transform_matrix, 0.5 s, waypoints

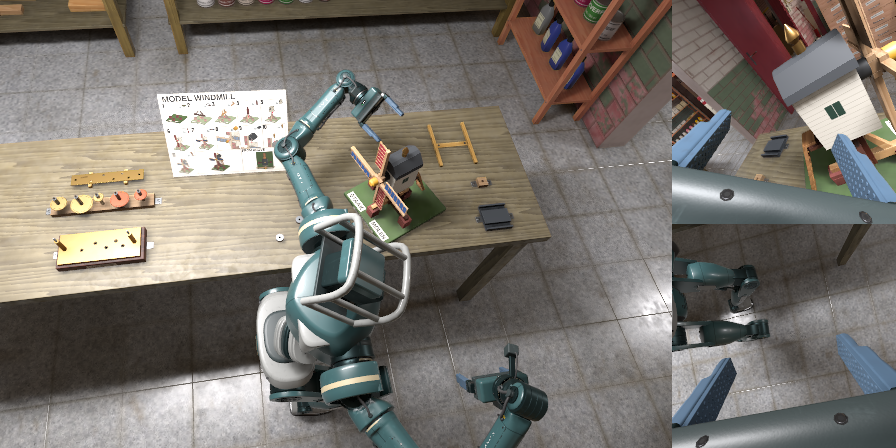R 344 -249 324, 1 40 -92, 100 -1 1, 100. L 293 547 294, 53 -84 -13, -60 -27 -75, 100. Base. Camera -122 -376 1472, 14 45 -88, 98 -17 7
right matrix: 0.007 1.000 0.011 0.344 0.918 -0.011 0.395 -0.249 0.396 0.007 -0.918 0.324; gripper: 0.100
left matrix: -0.595 -0.604 0.530 0.293 -0.477 -0.266 -0.838 0.547 0.647 -0.752 -0.130 0.294; gripper: 0.100
base: 0.000 0.000 0.000

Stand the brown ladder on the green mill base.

right matrix: 0.009 1.000 0.004 0.343 0.920 -0.010 0.392 -0.249 0.392 0.000 -0.920 0.324
left matrix: -0.623 -0.536 0.570 0.272 -0.545 -0.226 -0.807 0.556 0.562 -0.813 -0.151 0.334
base: 0.000 0.000 -0.001
